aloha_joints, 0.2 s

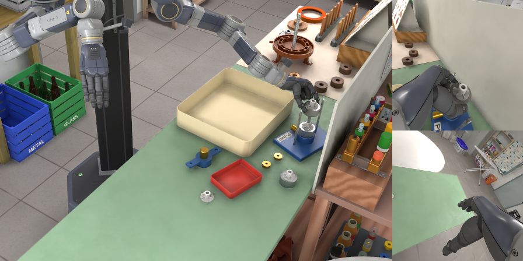R joints 17 99 -61 77 61 -100 52, 573 -56 395, 0 0 -100, 100 0 0, 96, tips 15 -12 123, 21 106 124, 4 106 125, -13 107 122, -28 104 102. L joints 93 63 -86 86 7 -69 138, 445 680 169, 68 35 -64, 46 -89 0, 34, tips 14 -13 125, 14 -79 125, 6 -43 65, -10 -41 58, -21 -40 52. Torso joints 594. Base. Camera 1816 -83 1268, -75 19 -64, 21 98 5
[1.622, 1.099, -1.509, 1.501, 0.121, -1.197, 2.410, 0.35, 0.014, -0.013, 0.125, 0.014, -0.079, 0.125, 0.006, -0.043, 0.065, -0.010, -0.041, 0.058, -0.021, -0.040, 0.052, 0.300, 1.735, -1.065, 1.352, 1.056, -1.742, 0.906, 1.00, 0.015, -0.012, 0.123, 0.021, 0.106, 0.124, 0.004, 0.106, 0.125, -0.013, 0.107, 0.122, -0.028, 0.104, 0.102, 0.594, 0.000, 0.000, 0.000]

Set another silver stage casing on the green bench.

[1.647, 1.133, -1.489, 1.558, 0.167, -1.239, 2.381, 0.19, 0.017, -0.043, 0.118, 0.018, -0.050, 0.118, 0.006, -0.044, 0.063, -0.011, -0.042, 0.057, -0.021, -0.041, 0.052, 0.298, 1.735, -1.067, 1.352, 1.055, -1.742, 0.907, 1.00, 0.015, -0.012, 0.123, 0.021, 0.106, 0.124, 0.004, 0.106, 0.125, -0.013, 0.107, 0.122, -0.028, 0.104, 0.102, 0.594, 0.000, 0.000, 0.000]
